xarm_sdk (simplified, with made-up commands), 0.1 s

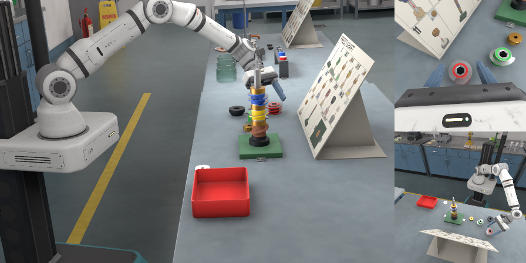R 685 329 830, 55 -54 -64, -70 -72 0, 70. Camera 1006 -1502 1383, -29 90 -33, 96 29 -7
arm.set_servo_cartesian([684.9, 329.4, 830.3, 180.0, -50.3, -44.3])
arm.set_gripper_position(540)

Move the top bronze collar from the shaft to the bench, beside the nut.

arm.set_servo_cartesian([682.9, 314.4, 882.1, 180.0, -50.3, -44.4])
